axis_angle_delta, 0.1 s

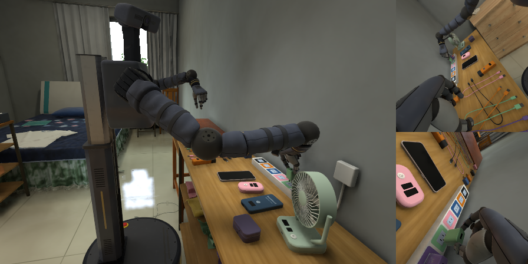R 657 -346 98, 40 0 -91, 0 100 0, 13, tips 14 31 123, 15 73 124, 7 45 63, -10 43 56, -22 42 51. L 407 240 255, 12 -6 -99, -21 97 -8, 28, tips 15 -17 124, 15 -76 125, 7 -44 74, -10 -40 66, -21 -39 59. Base. Camera 139 -950 442, 21 94 -28, 98 -21 3

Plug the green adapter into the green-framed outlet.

right position: 0.0 0.0 -0.5; rotation: -0.17 -0.98 -0.10 0.2; gripper: 0.0; thumb: 0.4 3.8 -2.0; index: 1.0 -5.5 -3.2; middle: 0.0 -0.1 0.0; ring: 0.0 0.0 0.0; little: 0.1 -0.1 0.0
left position: -0.6 2.4 1.3; rotation: 0.35 0.76 0.54 7.4; gripper: 2.8; thumb: 0.1 0.0 0.0; index: 0.0 0.0 0.0; middle: 0.0 0.0 0.0; ring: 0.0 0.0 0.0; little: 0.0 0.0 0.0
base: 0.0 0.0 0.0
